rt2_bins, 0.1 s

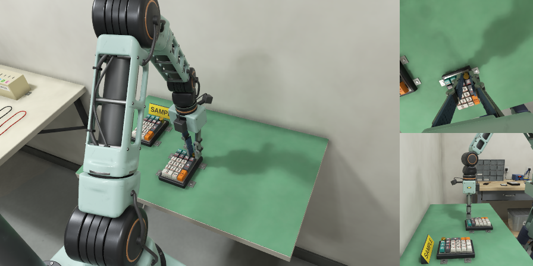R 468 162 56, 1 0 -100, 2 -100 0, 20. Base. Camera -105 -338 847, 57 46 -69, 55 -83 -10

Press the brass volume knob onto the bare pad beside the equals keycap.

0 128 128 128 128 128 128 217 128 128 128
